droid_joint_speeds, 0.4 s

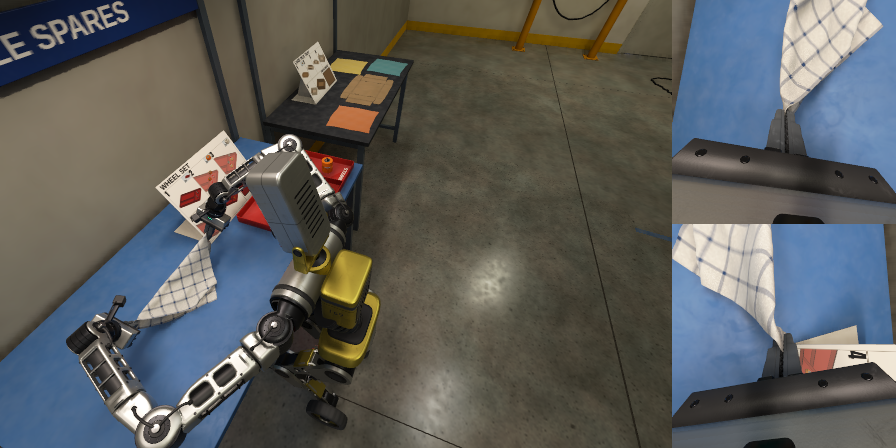R joints 127 26 -125 98 -67 46 -32, 513 -53 108, 33 31 -89, 94 0 35, 2. L joints 96 71 -85 92 -70 72 -75, 504 326 108, 33 -44 -84, -93 0 -36, 2. Torso joints 314. Base. Camera -219 475 1005, 25 -63 -74, -93 -37 0

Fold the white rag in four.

[-0.17, -0.07, 0.00, -0.19, 0.00, -0.02, -0.10, 1.00, -0.10, -0.12, -0.03, -0.17, -0.02, -0.08, -0.07, 0.97, 0.000, 0.000, 0.000, 0.000]
